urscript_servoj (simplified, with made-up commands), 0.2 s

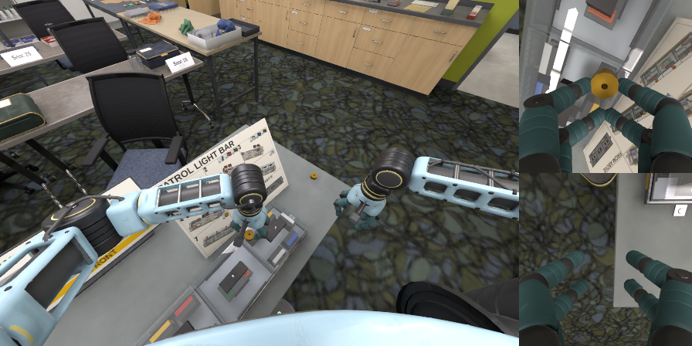R joints 85 88 -108 131 75 -74 6, 331 -320 1000, -1 1 -100, 77 64 0, 43, tips 19 -30 131, 19 30 131, -19 30 131, -19 -29 131. L joints 59 15 -83 107 -119 97 152, 341 -20 988, -1 1 -100, 44 90 1, 22, tips 19 18 130, 19 -20 131, -19 -6 126, -19 6 127. Torso joints 838. Base. Camera 127 -13 1530, 60 -9 -79, -15 -99 0
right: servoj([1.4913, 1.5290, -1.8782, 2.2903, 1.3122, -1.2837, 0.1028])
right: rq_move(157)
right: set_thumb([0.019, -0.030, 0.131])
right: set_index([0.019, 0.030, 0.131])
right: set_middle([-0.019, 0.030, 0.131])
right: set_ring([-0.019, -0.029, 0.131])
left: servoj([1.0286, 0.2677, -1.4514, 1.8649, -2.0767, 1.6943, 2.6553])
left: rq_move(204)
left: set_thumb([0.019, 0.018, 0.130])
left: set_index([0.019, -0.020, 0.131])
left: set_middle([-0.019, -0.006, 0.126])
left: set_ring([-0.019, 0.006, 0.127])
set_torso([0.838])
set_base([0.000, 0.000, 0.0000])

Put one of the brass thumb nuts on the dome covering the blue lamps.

right: servoj([1.4914, 1.5284, -1.8780, 2.2925, 1.3107, -1.2846, 0.1061])
right: rq_move(156)
right: set_index([0.019, 0.029, 0.131])
right: set_middle([-0.019, 0.031, 0.131])
right: set_ring([-0.019, -0.030, 0.131])
left: servoj([1.0508, 0.0174, -1.4414, 1.5738, -2.0939, 1.6769, 2.6911])
left: rq_move(237)
left: set_thumb([0.019, 0.003, 0.124])
left: set_index([0.019, 0.004, 0.120])
left: set_middle([-0.019, 0.004, 0.122])
left: set_ring([-0.019, -0.004, 0.122])
set_base([0.000, 0.000, -0.0002])
